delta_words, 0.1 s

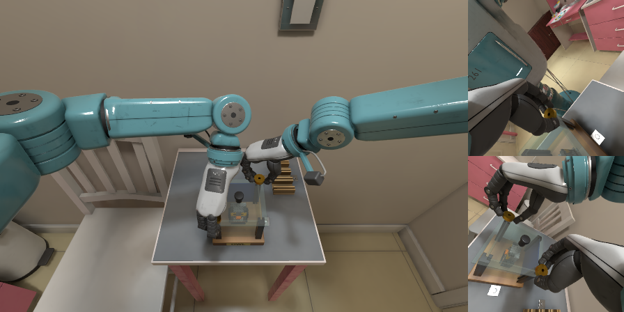R 62 423 308, 0 100 1, -91 0 41, 21, tips 14 27 124, 24 63 125, 7 63 125. L -41 423 203, 1 100 -1, 18 0 98, 21, tips 18 -27 125, 24 -63 125, 6 -64 125. Base. Head 0 48. Camera 556, 0 74 67, 100 0 0

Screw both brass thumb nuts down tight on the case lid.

R right 0 ccw 2 open 3t501499499i500501500m500502499 L up 1 near 1 tipaway 1 ccw 4 tipleft 1 open 3t499501500i500498500m500497500 B500500500 E501500
